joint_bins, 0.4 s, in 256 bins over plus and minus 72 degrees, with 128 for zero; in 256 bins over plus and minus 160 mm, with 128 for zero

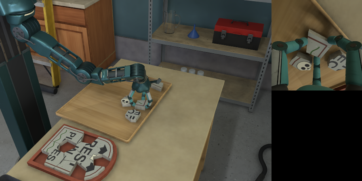R joints -9 49 59 42 -104 102, 601 156 33, 0 0 -100, 17 -99 0, 55, tips 0 -32 152, 32 19 152, -33 19 152. Torso joints 597. Base. Camera 1062 -829 899, -36 72 -59, 90 44 -2

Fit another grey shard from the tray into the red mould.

138 126 151 132 115 147 70 128 128 128 127 129 128 128 128 129 128 128 128 128
